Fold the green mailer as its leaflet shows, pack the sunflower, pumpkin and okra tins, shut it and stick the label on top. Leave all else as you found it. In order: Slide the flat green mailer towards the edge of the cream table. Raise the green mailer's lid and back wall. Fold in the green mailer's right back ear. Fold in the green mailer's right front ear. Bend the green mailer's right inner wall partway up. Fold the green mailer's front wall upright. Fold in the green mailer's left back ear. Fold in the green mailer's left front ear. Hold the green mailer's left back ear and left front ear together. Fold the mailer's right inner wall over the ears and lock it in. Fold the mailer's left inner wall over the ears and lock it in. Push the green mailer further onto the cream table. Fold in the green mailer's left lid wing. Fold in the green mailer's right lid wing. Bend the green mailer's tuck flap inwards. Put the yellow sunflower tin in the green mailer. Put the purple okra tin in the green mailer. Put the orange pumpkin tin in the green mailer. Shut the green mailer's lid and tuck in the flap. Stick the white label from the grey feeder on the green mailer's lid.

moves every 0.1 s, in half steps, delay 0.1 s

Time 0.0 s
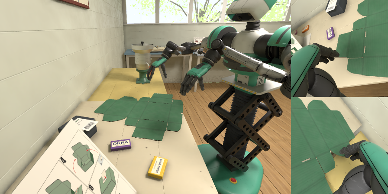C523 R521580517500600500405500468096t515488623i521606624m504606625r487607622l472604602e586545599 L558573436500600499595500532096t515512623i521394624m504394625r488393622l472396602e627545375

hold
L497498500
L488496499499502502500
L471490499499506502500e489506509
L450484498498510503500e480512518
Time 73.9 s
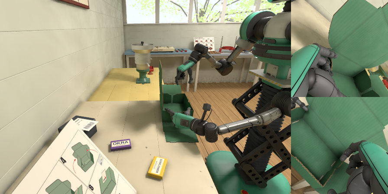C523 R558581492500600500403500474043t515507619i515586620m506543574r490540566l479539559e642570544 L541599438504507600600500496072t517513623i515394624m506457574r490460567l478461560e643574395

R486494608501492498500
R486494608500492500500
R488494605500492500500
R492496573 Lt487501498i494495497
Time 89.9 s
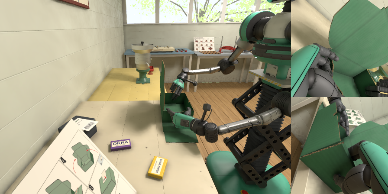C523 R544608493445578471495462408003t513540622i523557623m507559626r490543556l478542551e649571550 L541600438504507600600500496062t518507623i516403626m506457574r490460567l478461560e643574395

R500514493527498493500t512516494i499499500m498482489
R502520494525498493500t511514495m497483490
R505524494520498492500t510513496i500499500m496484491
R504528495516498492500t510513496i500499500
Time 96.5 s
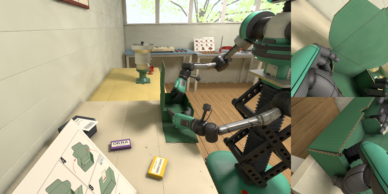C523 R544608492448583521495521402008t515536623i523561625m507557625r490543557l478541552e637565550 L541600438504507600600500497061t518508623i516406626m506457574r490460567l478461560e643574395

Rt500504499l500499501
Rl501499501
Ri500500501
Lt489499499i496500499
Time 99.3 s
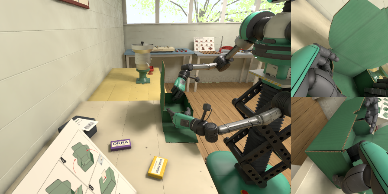C523 R545608492447585504496502400004t514538623i523558624m505557626r490543556l478542551e641566553 L541600438504507600600500497060t517506624i515404626m506457574r490460567l478461560e643574395

R497500500480502500500t504529486i498491497m499482490
R497500500480500500500t504531484i498491496m497482489 Li497498499
R499500502479500502500
R499500502477500501500
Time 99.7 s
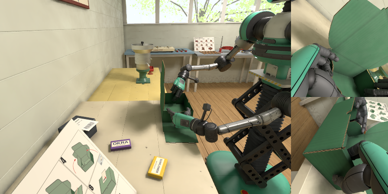C523 R544608492447584492495488401004t514538623i523557624m509557626r489544556l478542551e644567554 L541599438504507600600499496060t516505624i515404626m506457574r490460567l478461560e643574395

R499500502477500501500
R496502502474500501500
R496502502474500501500i499493497m497480488r500499499
R498500503474500501500
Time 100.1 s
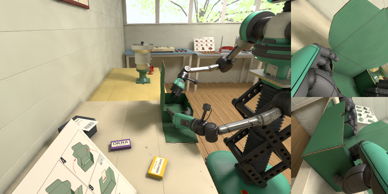C523 R545608493446582479495472404004t513538623i523556624m507557626r489544557l478542551e647568553 L541599438504507600600499496060t516505624i515404626m506457574r490460567l478461560e643574395

R497500500
R498502499493500500500t506529486i499492497m496478486 Lt488501498
hold
hold
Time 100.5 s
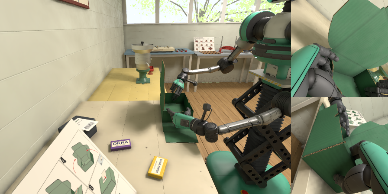C523 R544608493446578470495462408003t513540622i523557624m508559627r490544556l478541551e648570552 L541599438504507600600499496060t516505624i515404626m506457574r490460567l478461560e643574395

Rt507528486m497477485 Lt489501499
hold
hold
R497500498
hold
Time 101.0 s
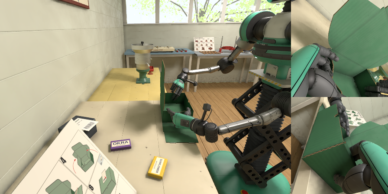C523 R545608493446579470495462408003t512540622i523557624m506559627r490544556l478541551e648570552 L541600438504507600600500496060t517506624i516403626m506457574r490460567l478461560e643574395

hold
Rt508528486m499476484
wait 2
Li497499499
hold
Lt487500498i496499499
Rt509528486m499475483
Lt487500499i496499500
Li497500500
Rt510527487i498493498m499477485 Lt488500499
R498504496508500499500t509524489i499495499m499478486 Lt488500498
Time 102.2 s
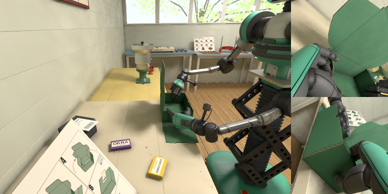C523 R544608493446579470496462408003t512540622i523557624m506559627r490543556l478541551e648570552 L541600438504507600600499497060t517506624i516404626m506457574r490460567l478461560e643574395

R499506494521500495500t509521491i499497499m499479487
R499508494528500496500t508519492i500497499m499480487 Li496499499
R499514494529498494500t508517493i500497499m499481488 Lt488500499
R502520494525498493500t507516494
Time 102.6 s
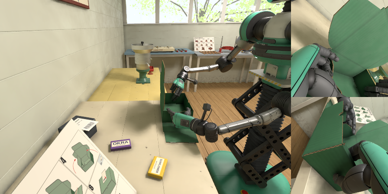C523 R544608493447583481495474403004t514540623i523559625m506560627r490542554l478541551e646568554 L541600438504507600600499497059t516504624i515404626m506457574r490460567l478461560e643574395

R502524494520500492500t506514495m499481489
R502530494517500493500m500482490 Lt488501499
R502534494516498492500t502515494i498493497m500486494 Lt488501498
R502538494514498491500
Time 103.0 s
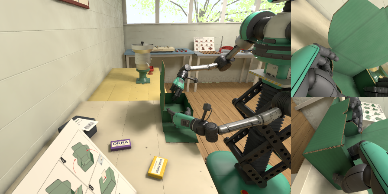C523 R544608493449585489495484401004t515541623i524560625m509560627r490542551l478541551e643566554 L542599438504507600600500496059t516505624i515403626m506457574r490460567l478461560e643574395

R502542494515498489500t502514494 Li497501500
R502544494 Lt488502498
Li498502500
hold
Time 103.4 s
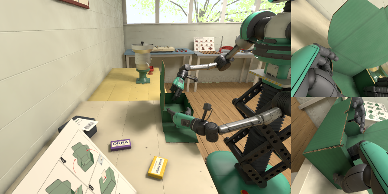C523 R544608493450586491495487401004t515541623i523560625m507560627r490541551l478541551e642566554 L542599438504507600600499497059t516504624i515402626m506457574r490460567l478461560e643574395

R502544494511500491500
Li498502500
hold
Li498503500
Li498503501
hold
Li498503501
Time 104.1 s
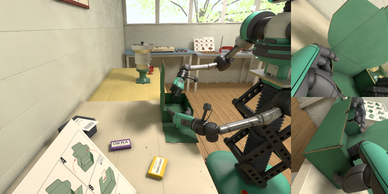C523 R544608493450586491494487401004t515541623i523560625m507560627r490541550l478541551e642566554 L542599438504507600600499497059t516504624i515404626m506457574r490460567l478461560e643574395

hold
Rt502512495i499494498m499487494 Lt489502498i499503500
R502542494t502511496m499488494
R502540494t502510496i500495498 Li499501500
hold
R502538494t502509496m498488495 Li498501500
Lt489501499
Ri499495499m498489495 Li498501500
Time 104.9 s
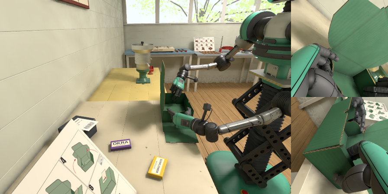C523 R544608493450586492494487401005t515541623i524560624m507561627r490541550l478541551e642566554 L542600438504507600600499497059t517505623i516404626m506457574r490460567l478461560e643574395

R502540494t502509497 Lt489501499
hold
R502538494 Li497501500
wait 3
Li497501500
Lt488500499
Li497500500
R502540494 Li497500499
R502542494
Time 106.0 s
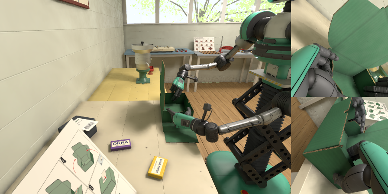C523 R544608493451586492494487401005t515541623i524560625m506561627r490541550l478541551e642566554 L542600438504507600600499497062t517506624i515401626m506457574r490460567l478461560e643574395

R502544494 Li497500499
R502546494 Lt488500498i498497498
R502546494510498493500 Li498495497
Li498493497
R502548494 Lt488500499i497492497
Lt489501499i498492496
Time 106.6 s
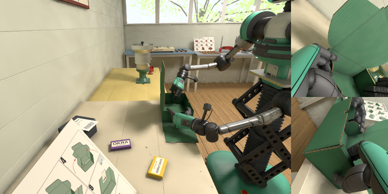C523 R544608493450586491495487401005t515541623i524560625m506561627r490541550l478541551e642566554 L542599438504507600600499497060t517505624i515401626m506457574r490460567l478461560e643574395

Li498492496
Li498492496
Li498491496
hold
Li497491496
hold
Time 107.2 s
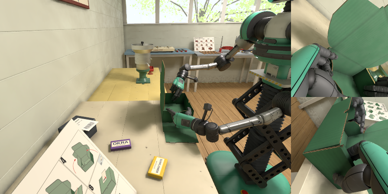C523 R544608493450586491495487401005t515541623i524560625m506561627r490541550l478541551e642566554 L542599438504507600600499496062t517505624i515397624m506457574r490460567l478461560e643574395

Li497491496
Lt489502498
hold
hold
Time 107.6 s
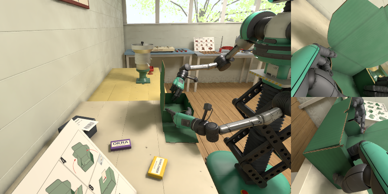C523 R544608493450586491495487401005t515541623i524560625m506561627r490541550l478541551e642566554 L542599438504507600600499496065t517505624i515392623m506457574r490460567l478461560e643574395

R502546494 Lt489500499
R502540494522498494500t501508497i499496498 Li497497498
R501532491532498496500t501507497 Lt490500499
R501526488537498497500t501506498 Lt491500499i498498499
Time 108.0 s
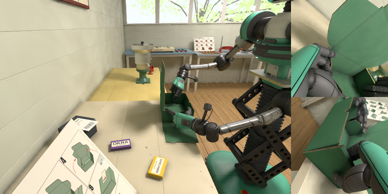C523 R544608494450586496495492400005t515541623i524561625m506562627r490541550l478541551e641565554 L542599438504507600600500496066t518506624i515392623m506457574r490460567l478461560e643574395

R503520490538500498500i499495499m499489496
R498508496536500501500t503509497i500499500m500494498 Li497497498
R498500499530500502500m500496499 Lt491500499
R498500499519500501500t503511496 Li494499499
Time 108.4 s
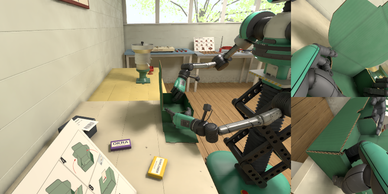C523 R544608492449584515496515401006t514537624i523558624m506557625r490543556l478542551e638564553 L541600437503507600600500497066t518506624i518393623m506457574r490460567l478461560e643574395

Rt502509497i500499500m500497499
Rt501507498i500499500 Li493500499
Lt491500500i493501499
Ri500499500m500497499 Li493501499
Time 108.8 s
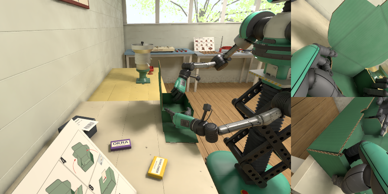C523 R545608492448583520496520402007t515537624i523560625m506558626r490543556l478542551e636564552 L541600438503507600600500496066t518506623i517392623m506457574r490460567l478461560e643574395

Li493501499
hold
Lt492499499
Lt492500499i493502499
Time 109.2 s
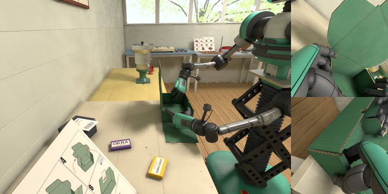C523 R545608492448583520495521402007t515538624i523560625m506558626r490543556l478542551e636564552 L541600438504507600600501496066t518507624i516394623m506457574r490460567l478461560e643574395

Li493503500
Rt501513495i499495498m500494497r500499501l501500501 Lt492500499i493504500
Rt502523489i498490496m499489494r500499502 Lt492499500i493505501
Rt504532483i498486494m499484492r500500501 Lt493500500i494505501
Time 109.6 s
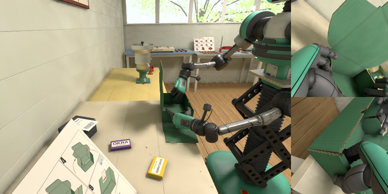C523 R545608492448583520495521402006t515538623i523560625m506558626r490543556l478541552e637564552 L541600438503507600600501497064t518507623i515398624m506457574r490460567l478461560e643574396

Rt503530485i498487495m499485493 Li495504500
Rt502522490i499491497m500489495r500501499l500500499 Li495503500
Lt492499499
Rm499490496r500500499 Lt492499499
Rt502523489m499489495
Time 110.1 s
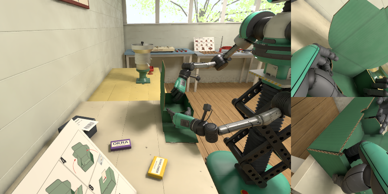C523 R545608492448583520495520402005t515539623i523559624m507558625r490543556l478541551e637564552 L541600438503507600600501497063t519508624i515402626m506457574r490460567l478461560e643574396

Rt502522490m499490496 Lt492500499
hold
Li496501499
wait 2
Lt491500500
hold
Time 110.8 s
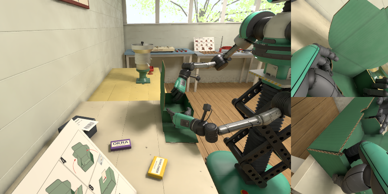C523 R545608492448583520495520402005t515539623i523559624m506558626r490543556l478541551e637564552 L541600438503507600600501496062t519507623i515403625m506457574r490460567l478461560e643574396

Li496501500
R499502502494500501500
R498502503487500501500 Li496502500
R498502503483500500500 Lt490499499
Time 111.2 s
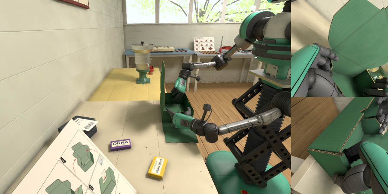C523 R545608492448583519495519402005t515539623i523559624m506558626r490543556l478541551e637564553 L541600438503507600600500496063t519508623i515403626m506457574r490460567l478461560e643574395

R498500503480500500500t501522490 Li496503500
R498500503480502500500 Lt490498500
R498500503482502502500
R497500500483500500500
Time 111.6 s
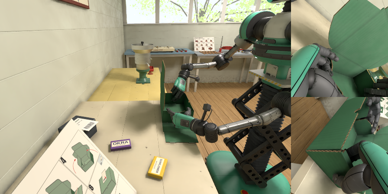C523 R545608493448585507495505400004t514540623i523559624m506558626r490543556l478541551e640564555 L541600438503507600600500497062t518507623i515403626m506457574r490460567l478461560e643574395

R497500500483500500500t503523489m499487494
R496500502480500500500t503526487i498489496m499486493 Lt490500499
R498500503479500502500t504529485i498488495m499484492
R498502503477502501500t504530484i498488495
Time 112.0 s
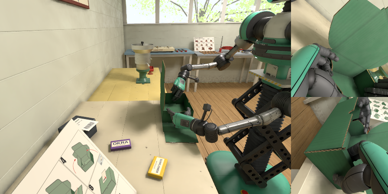C523 R545608493447585496495492400004t514540623i523558624m506558626r490543556l478541551e643565556 L541600438503507600600500497062t518507624i515404626m506457574r490460567l478461560e643574395

R498502503477502501500
R498502503474500501500m498483491 Lt490499499i497502500
R498502503474500501500
R498502503474500501500 Li497503500
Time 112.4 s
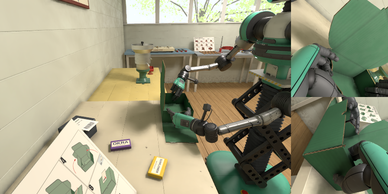C523 R545608493446582482495476403003t514540623i523558624m506559627r490544557l478541551e646566556 L541600438503507600600500497061t518507624i515404626m506457574r490460567l478461560e643574395

R496502502477502501500
R496500502484502501500
Rt507529485m502480489
R497500500497500500500
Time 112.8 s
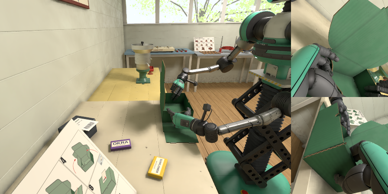C523 R545608493446579471495462408003t512541622i523558624m503561627r490543556l478541551e648568554 L541600438503507600600500497060t518506623i516405626m506457574r490460567l478461560e643574395

hold
Rt505522490i498491497m496484492r500500499 Lt489499499i496502500
Rt505519491i498493497m495485492
hold
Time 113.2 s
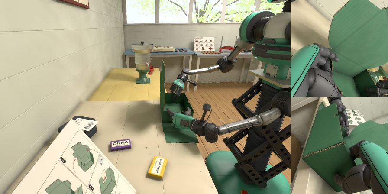C523 R544608493445578470495462408003t513541622i523558624m510560627r490543556l478541551e648569553 L541600438503507600600500497060t518507623i516405626m506457574r490460567l478461560e643574395

R500500497t506521491i499492497m497483492
R501500498t507524488i499490496m498482490
Rt508527486i498489495m499480489
Rt509529485i498488495m499479489
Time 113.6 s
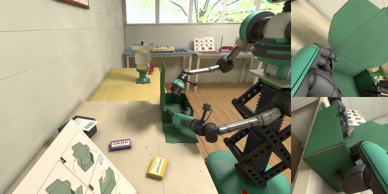C523 R545608493445578470495462408004t512541622i523558624m505560627r490543556l478541551e648569553 L541600438503507600600500497060t518506623i516405626m506457574r490460567l478461560e643574395

hold
R500500497m494480489
hold
hold
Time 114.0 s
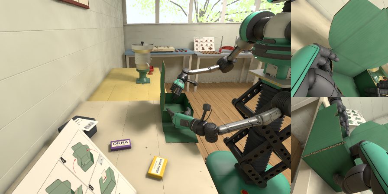C523 R545608493445578470495462408003t513541622i524558624m508560627r490543556l478541551e648569553 L541600438503507600600500497060t518506623i516405626m506457574r490460567l478461560e643574395

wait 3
Rt511529485
Li496501500
hold
Lt490500500
hold
hold
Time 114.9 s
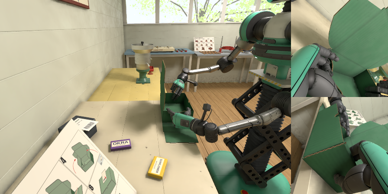C523 R545608493446579470495462408003t512541622i523558624m505560627r490543556l478541551e648569554 L541600438503507600600500497061t518507623i516403626m506457574r490460567l478461560e643574395

Lt489499499i496502500
Li496501500
Li496501499
hold
R497500498503500500500t511527486i498490496m500480489 Lt488499499i495501499
R498504496512498497500t511524489i498491497m500482490 Li495499499
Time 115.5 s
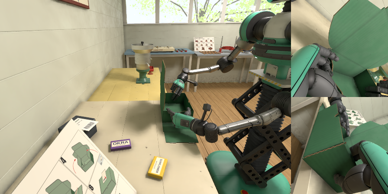C523 R545608493446579470495462408003t512541622i523558624m505560627r490543556l478541551e648569554 L541600438503507600600500497062t518507624i516404626m506457574r490460567l478461560e643574395

R499508494524498495500t511521490i499492497m500483491
R499510494526500494500t510520491i499493497 Li496501500
R499514494526500494500t510518492i499493497m500484491
R501520496523498492500t509517493m499484492
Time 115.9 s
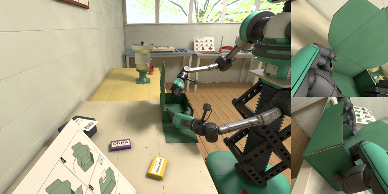C523 R545608493448583481495474404004t514541622i523559624m506560627r490542554l478541551e645566556 L541599438503507600600500497062t517507624i515402626m506457574r490460567l478461560e643574395

R501524496519498491500t508516493 Lt488500499
R501530496516500492500t507515494m498484492
R501534496513500492500t501514494i499492497m499486493
R501538496514500491500
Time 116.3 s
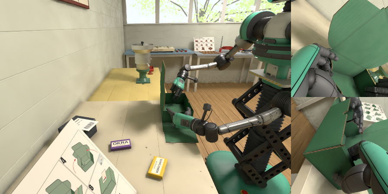C523 R545608493449585489495484401004t516541622i523560625m507560627r490542551l478541551e643565556 L542599438503507600600500497062t517506624i515402626m506457574r490460567l478461560e643574395

R501542496514498491500 Lt488500498
Ri499493498r499502505 Li497503500
Rt502513495m498486494
hold
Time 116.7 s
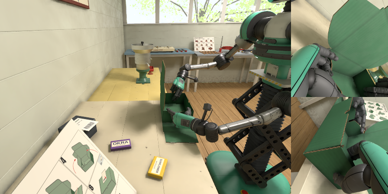C523 R545608493450586492495487401004t515541622i523560625m507561627r490541550l478541551e641564556 L542599438503507600600500497060t516505624i515402625m506457574r490460567l478461560e643574395

hold
hold
Lt489502499i498503501
Lt490502499
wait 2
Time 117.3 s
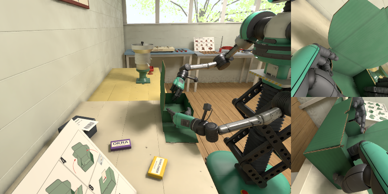C523 R545608493450586491495487401004t515541622i523560625m506561627r490541550l478541551e641564556 L542599438503507600600500497062t517506624i515401626m506457574r490460567l478461560e643574395

Rt502511496i499494498m499487495 Li498503500
R501540496t502510496
Li498501500
Rt502509496m499488494
Rt501509497m499488495
Ri499495498 Li497501500
hold
Lt488500498i497501499
R501538496t502508497 Li497501499
Lt488500499i497500499
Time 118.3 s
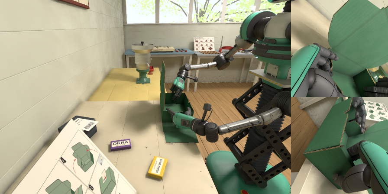C523 R545608493450586492495487401005t515541623i523560625m506561627r490541550l478541551e641564556 L542599438504507600600500497062t517506624i515401626m506457574r490460567l478461560e643574395

Lt489501499
hold
Lt489501499i497500500
Lt489500499i497501500
Li497502500
